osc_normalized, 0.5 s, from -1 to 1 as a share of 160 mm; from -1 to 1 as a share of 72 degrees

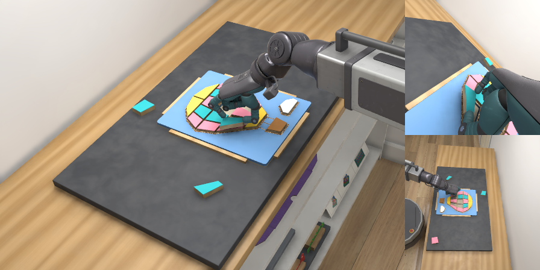R 633 -203 61, 1 4 -100, 100 7 1, 17, tips 17 23 105, 16 77 105, 7 32 70, -8 29 65, -17 31 57. Base. Camera 290 603 830, 35 -65 -68, -91 -40 -8

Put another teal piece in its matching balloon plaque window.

[0.002, -0.158, -0.032, 0.003, -0.002, -0.147, 0.97, 0.000, 0.000, 0.000, 0.000, 0.000, 0.000, 0.000, 0.000, 0.000, 0.000, 0.000, 0.000, 0.000, 0.000, 0.000, 0.000, 0.000, 0.000]
